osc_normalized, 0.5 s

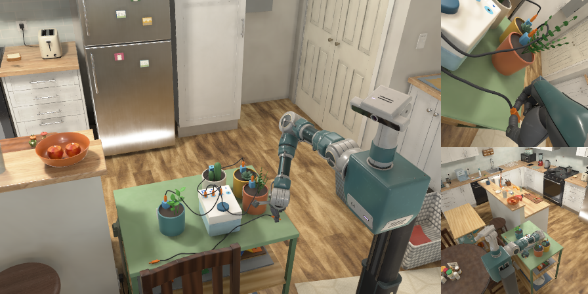R 200 -384 105, -14 10 -99, -28 -96 -5, 2, tips 18 35 107, 18 58 108, 7 45 63, -10 43 56, -22 42 51. Base. Camera 953 841 1374, -31 -79 -54, -93 36 2

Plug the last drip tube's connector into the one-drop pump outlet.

[0.118, -0.012, 0.122, -0.061, -0.317, -0.129, 1.00, 0.000, 0.000, 0.000, 0.000, 0.000, 0.000, 0.000, 0.000, 0.000, 0.000, 0.000, 0.000, 0.000, 0.000, 0.000, 0.000, 0.000, 0.000]
